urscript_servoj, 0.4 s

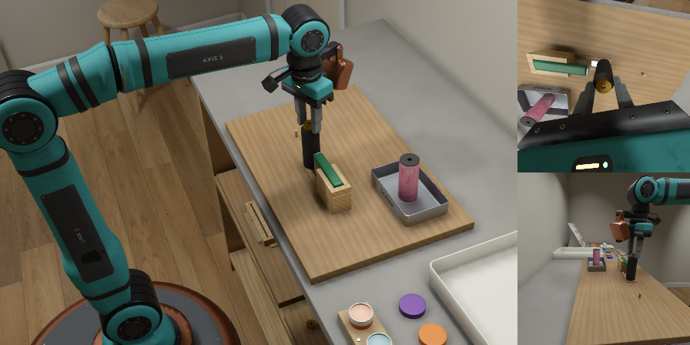R joints 15 -10 105 0 85 -20, 535 -123 149, 0 0 -100, -9 100 0, 35. Camera -154 -1069 1033, 38 65 -65, 81 -57 -10
servoj([0.2536, -0.1806, 1.8323, -0.0021, 1.4900, -0.3414])
rq_move(175)

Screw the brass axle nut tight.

servoj([0.2529, -0.1813, 1.8329, -0.0042, 1.4871, -1.3400])
